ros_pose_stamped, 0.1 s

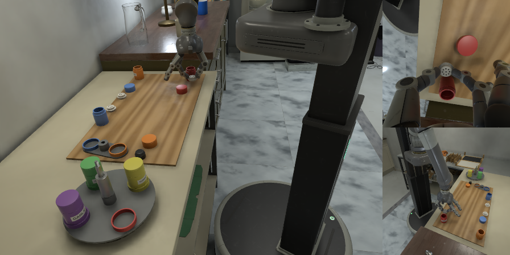R 494 -81 63, 0 0 -100, 81 58 0, 24, tips 0 -25 175, 30 111 167, 0 22 177, -30 110 169. Base. Camera -182 800 533, 52 -64 -56, -81 -58 -8
pose: {position: {x: 0.4935, y: -0.0811, z: 0.0628}, orientation: {x: 0.456, y: 0.890, z: 0.000, w: 0.002}}
gripper: {position: 0.0241}
thumb: {thumb_x: 0.0000, thumb_y: -0.0252, thumb_z: 0.1753}
index: {index_x: 0.0303, index_y: 0.1111, index_z: 0.1671}
middle: {middle_x: 0.0000, middle_y: 0.0222, middle_z: 0.1770}
ring: {ring_x: -0.0303, ring_y: 0.1104, ring_z: 0.1686}
base: {forward: 0.0000, left: 0.0000, turn_left: 0.000}

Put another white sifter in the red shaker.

pose: {position: {x: 0.5068, y: -0.0950, z: 0.0965}, orientation: {x: 0.457, y: 0.890, z: 0.001, w: 0.001}}
gripper: {position: 0.0091}
thumb: {thumb_x: 0.0000, thumb_y: -0.0173, thumb_z: 0.1728}
index: {index_x: 0.0303, index_y: 0.1047, index_z: 0.1715}
middle: {middle_x: 0.0000, middle_y: 0.0102, middle_z: 0.1735}
ring: {ring_x: -0.0303, ring_y: 0.1125, ring_z: 0.1669}
